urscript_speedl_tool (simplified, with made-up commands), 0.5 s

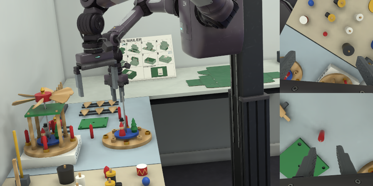R -151 542 1917, 0 100 0, 82 0 -57, 36. L -162 328 1299, 0 100 0, -86 0 -51, 110. Base. Camera 649, -2 26 96, 100 9 0

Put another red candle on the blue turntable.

right: speedl(in_tool([0.020, -0.022, 0.029, -0.01, 0.00, 0.02]), a=5)
right: rq_move(172)
left: speedl(in_tool([0.000, 0.000, 0.000, 0.00, 0.00, 0.00]), a=5)
left: rq_move(0)
set_base([0.000, 0.000, 0.000])
